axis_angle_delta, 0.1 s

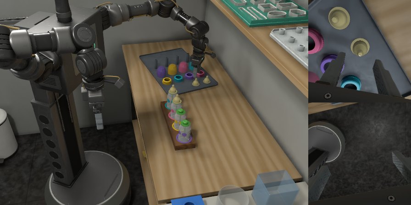R 394 -361 1179, 0 1 -100, 53 -85 0, 110. L 556 503 881, 0 0 -100, -9 -100 0, 50. Base. Camera 854 -1061 1855, -27 75 -61, 94 35 1

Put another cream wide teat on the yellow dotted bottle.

left position: 0.0 0.0 -1.0
base: 0.0 0.0 0.0
